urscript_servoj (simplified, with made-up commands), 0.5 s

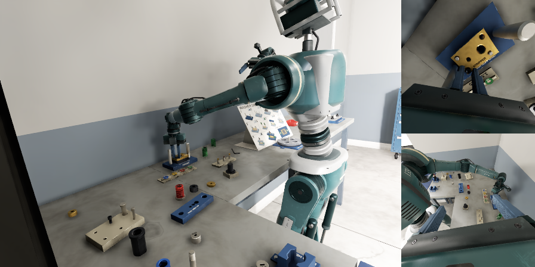R joints 57 36 -12 117 -65 91 -24, 358 -106 466, -5 90 -44, 99 11 11, 110. L joints 71 30 -83 54 -102 79 -29, 590 262 61, 0 0 -100, -80 -60 0, 18. Torso joints 496. Base. Camera -344 925 461, 72 -65 -24, -69 -72 -8
right: servoj([0.9887, 0.6333, -0.2108, 2.0448, -1.1348, 1.5891, -0.4164])
right: rq_move(0)
left: servoj([1.2425, 0.5174, -1.4477, 0.9365, -1.7751, 1.3705, -0.5089])
left: rq_move(213)
set_torso([0.496])
set_base([0.000, 0.000, 0.0000])

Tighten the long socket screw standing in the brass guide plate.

left: servoj([1.2211, 0.5088, -1.3947, 0.9262, -1.8138, 1.3963, 0.6213])
set_base([0.000, 0.000, -0.0001])
